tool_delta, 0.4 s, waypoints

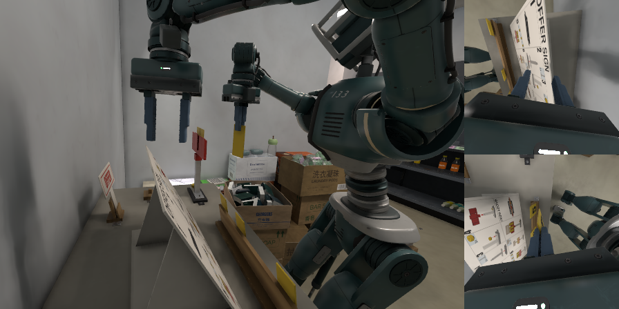R 26 49 658, 1 100 -1, 80 0 59, 2. L -111 51 373, 1 99 -11, -100 0 -6, 44. Base. Camera 377, 1 20 98, 100 -7 0

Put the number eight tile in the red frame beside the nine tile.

R500500500500500500498 L500500500 B538434422
